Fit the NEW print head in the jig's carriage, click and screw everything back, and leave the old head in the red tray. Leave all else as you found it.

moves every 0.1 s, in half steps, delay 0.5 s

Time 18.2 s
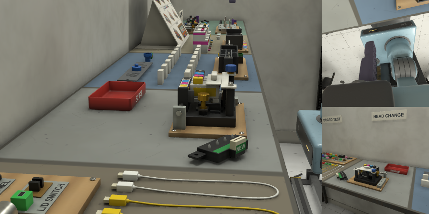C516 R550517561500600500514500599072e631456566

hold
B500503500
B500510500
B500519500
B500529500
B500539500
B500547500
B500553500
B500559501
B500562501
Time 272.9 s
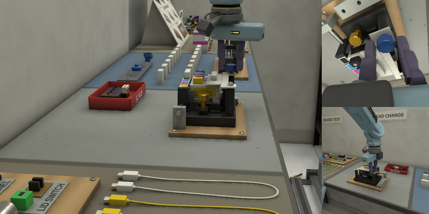C516 R536548493500600500596500474027e605457477

R509500495500402500500
R510500496500402500500
R511500498501402501500
R511500498501402501500
R511498501500404500500
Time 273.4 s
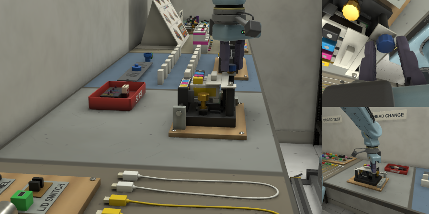C516 R538548490500600500577500564027e607456477

R510498505500404500500
R510500508500404500500
R510500508500406500500
R507500507500406500500
R505500509500406500500
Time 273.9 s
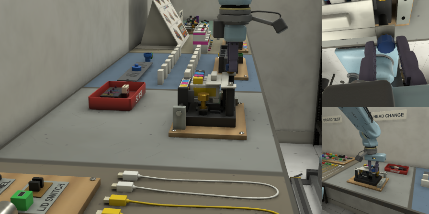C516 R540548489500600500495500600027e609456476

R504502510500408500500
R502500511501408501500
R499500511501406501500
R497500511500406500500
R494500508500406500500
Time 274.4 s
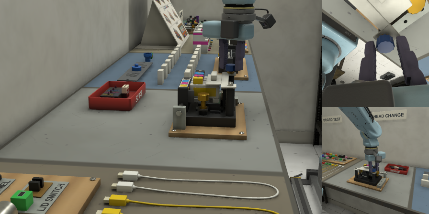C516 R543548491500600500418500558027e611456476

R493500507500406500500
R494500505500436500500
R497500503500474500500
hold
hold
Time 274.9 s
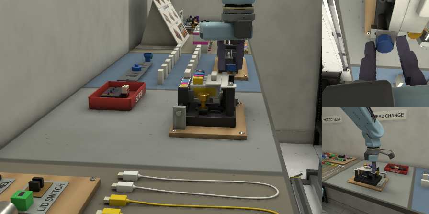C516 R542548494500600500403500474027e611456477

R500500497500542500487
R502500493500582500500
R502500490500598500500
R502500490500598500500
R499500490500596500500
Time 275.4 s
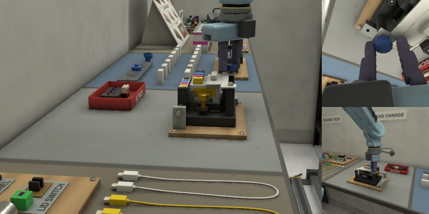C516 R542548495500600500420500439027e610456477

R498500489500598500500
R496500490500596500490
R495500491500596500500
R492500491500596500500
R492500491500598500500
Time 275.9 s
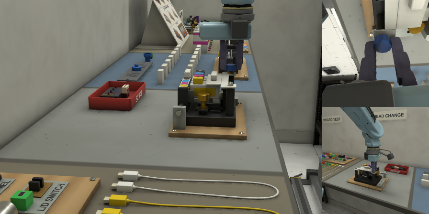C516 R542548493500600500401500510020e611456477

R490500492499598501500
R490500495500598500500
R489500497500598500500
R489500499500596500500
R489500502500596500500
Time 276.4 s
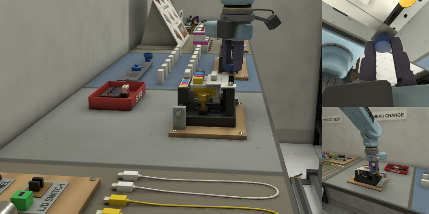C516 R542548491500600500447500585020e610456476

R489500502500600500500
R488500505500602500500
R490500507500602500500
R491500508500602500500
R492500510500602500500
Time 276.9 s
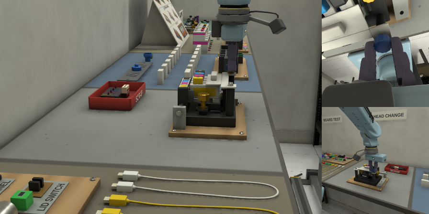C516 R540548490500600500534500594020e609456476

R495500510500604500500
R498500510500602500500
R499500511500602500500
R501500510500602500500
R504500510500604500500
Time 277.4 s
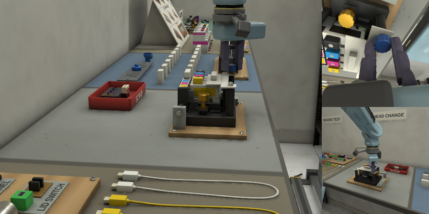C516 R538548491500600500596500526020e607456477

R505500509500602500500
R507500507500602500500
R508500506500600500500
R508500503500598500500
R506500503500552500510
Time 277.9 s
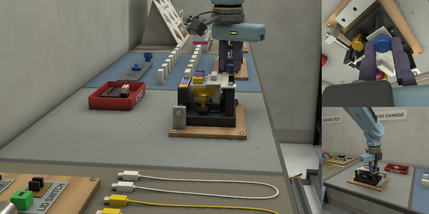C516 R537548494500600500577500436020e606457477

R497500503500476500507
R491500502500422500500
R490500498500402500500
R492500494500398500500
R492500491500398500500
